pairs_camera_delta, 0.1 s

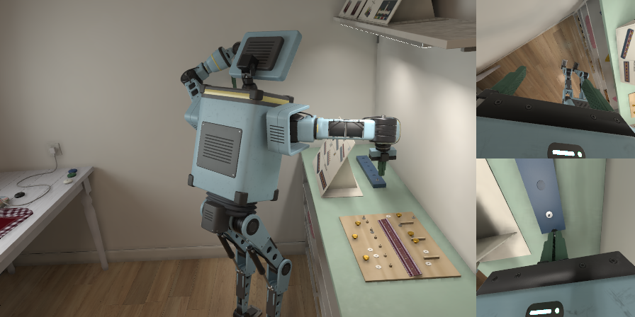R 674 68 1780, 9 92 38, 99 -6 -9, 2. L 24 -394 2090, 10 92 38, 71 20 -67, 110. Base. Camera 1670, -10 -92 -37

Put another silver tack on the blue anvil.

R: position x=+0 y=-13 z=+45 rotation rx=+0.2 ry=+0.0 rz=-0.1 grip=-2 | L: position x=+0 y=-1 z=+0 rotation rx=+0.0 ry=+0.0 rz=-0.1
